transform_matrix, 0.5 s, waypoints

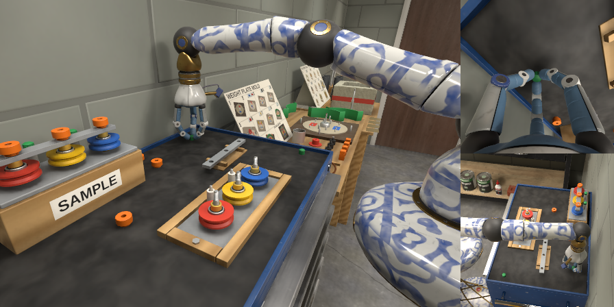R 699 -19 26, 1 0 -100, -50 87 -1, 12, tips 0 -14 146, 11 6 147, -14 7 147. Base. Camera 234 569 295, 45 -79 -41, -87 -50 1
matrix: -0.866 -0.499 0.006 0.699 -0.500 0.866 -0.004 -0.019 -0.003 -0.007 -1.000 0.026; gripper: 0.012; thumb: 0.000 -0.014 0.146; index: 0.011 0.006 0.147; middle: -0.014 0.007 0.147
base: 0.000 0.000 0.000

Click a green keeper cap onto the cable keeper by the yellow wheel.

matrix: -0.862 -0.507 0.003 0.541 -0.507 0.862 -0.001 0.100 -0.002 -0.002 -1.000 0.069; gripper: 0.000; thumb: 0.000 -0.011 0.145; index: 0.004 0.003 0.144; middle: -0.007 0.004 0.144
